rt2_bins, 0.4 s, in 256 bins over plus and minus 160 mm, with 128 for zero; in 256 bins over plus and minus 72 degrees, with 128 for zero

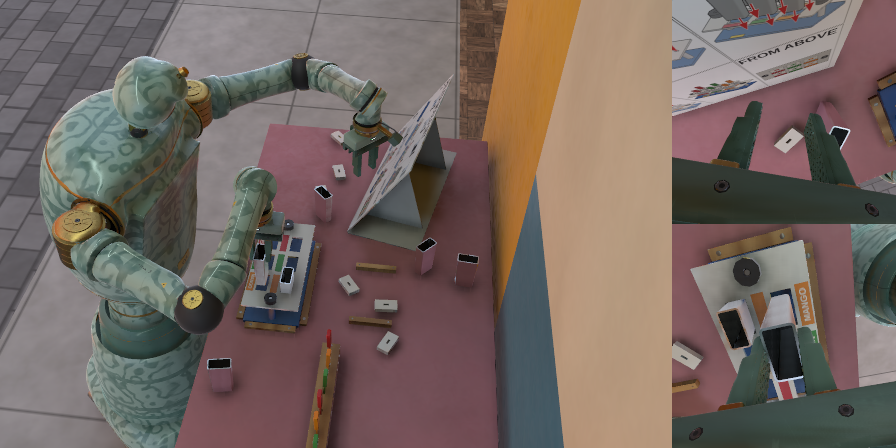R 393 -43 983, -1 0 -100, -98 -21 1, 25. L 525 316 990, 0 0 -100, -53 -85 0, 38. Base. Camera 918 -1088 2244, -22 67 -71, 94 33 1

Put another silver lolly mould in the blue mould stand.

0 128 129 102 128 128 127 253 87 109 106 128 128 128 159 128 128 128
